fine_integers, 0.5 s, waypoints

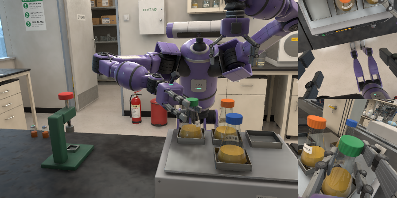R 676 -30 1113, 76 62 -18, 64 -77 8, 44. L 549 116 1249, 0 0 -100, 0 -100 0, 128. Camera 1524 -11 1390, -94 -19 -27, -18 98 -3
67630,-3032,111275,-20015,-7993,-17217,4416,54860,11610,124932,31413,-3,-7,12798

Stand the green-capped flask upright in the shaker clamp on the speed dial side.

67659,-4221,111053,-20012,-7985,-17223,3550,54853,11626,124933,31415,1,-7,12798
